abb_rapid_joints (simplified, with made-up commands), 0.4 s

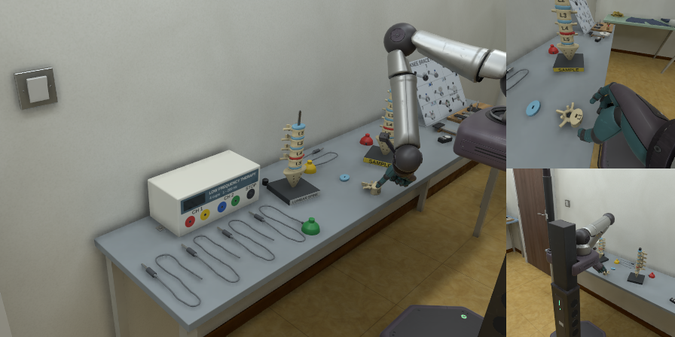R joints -6 83 28 120 70 -81 57, 368 47 59, 53 -4 -85, -7 -100 0, 39, tips 15 10 125, 15 84 125, 6 44 74, -10 40 66, -21 39 60. Torso joints 794. Base. Camera -308 1357 817, 62 -63 -46, -70 -72 4
MoveAbsJ [-6.5,82.6,28.4,119.7,69.5,-81.0,56.9], v10, fine, tool0;
g_MoveTo 38.8;
Set_thumb [15.2,9.9,124.6];
Set_index [15.2,83.6,125.3];
Set_middle [6.4,43.7,74.2];
Set_ring [-9.9,40.2,65.9];
Set_little [-21.4,39.2,59.7];
Set_torso [793.8];
Set_base [0.0,0.0,0.0];

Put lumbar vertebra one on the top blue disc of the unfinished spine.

MoveAbsJ [-6.6,86.1,26.5,113.0,68.5,-78.7,54.3], v100, fine, tool0;
g_MoveTo 38.7;
Set_thumb [15.4,9.9,124.6];
Set_index [15.3,83.8,125.3];
Set_middle [6.4,43.7,73.9];
Set_ring [-10.0,40.2,65.7];
Set_little [-20.8,39.1,58.9];
Set_base [0.0,-0.1,0.0];
